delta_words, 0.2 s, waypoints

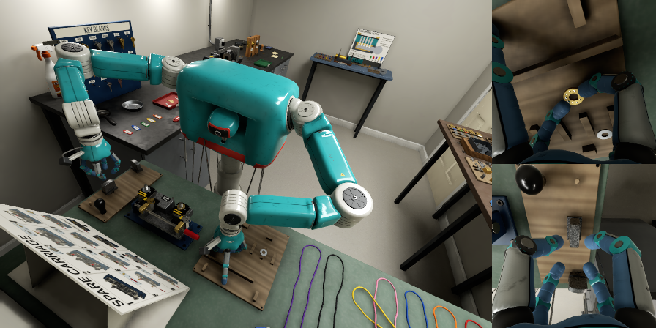R -400 556 548, 1 100 0, -35 0 94, 38, tips 0 -25 123, 26 0 123, 0 26 123, -25 0 123. L 28 653 352, -1 100 0, -100 -1 1, 17, tips 0 15 111, 92 0 112, 0 -15 110, -93 0 111. Base. Camera 661, 9 64 76, 99 -14 0

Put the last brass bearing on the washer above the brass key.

R right 0 open 1t500500501i500500500m500500500r500500500 L right 1 tipaway 0 close 15t500498499i496500503m500504498r504500503 B500500500
